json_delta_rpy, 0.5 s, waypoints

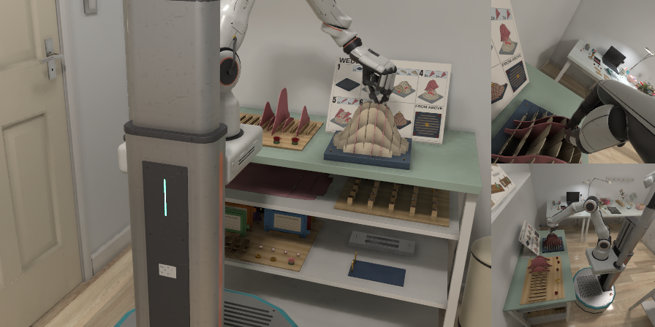R 539 -396 937, 1 -9 -100, -8 -99 9, 0, tips 22 59 176, 23 77 178, 9 64 89, -14 61 80, -31 59 72. Base. Camera -1278 -541 1372, 89 29 -35, 32 -95 2

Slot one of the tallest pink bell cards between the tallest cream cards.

{"arm": {"position": {"x": 0.3, "y": -0.2, "z": -2.1}, "rotation": {"roll": -0.1, "pitch": -0.1, "yaw": 0.0}, "thumb": {"thumb_x": -0.3, "thumb_y": -3.1, "thumb_z": 0.1}, "index": {"index_x": 0.0, "index_y": 2.0, "index_z": -0.1}, "middle": {"middle_x": -0.1, "middle_y": -0.5, "middle_z": 0.0}, "ring": {"ring_x": -0.2, "ring_y": 0.4, "ring_z": -0.3}, "little": {"little_x": 0.7, "little_y": -0.3, "little_z": 0.4}}, "base": {"forward": 0.0, "left": -0.1, "turn_left": 0.0}}
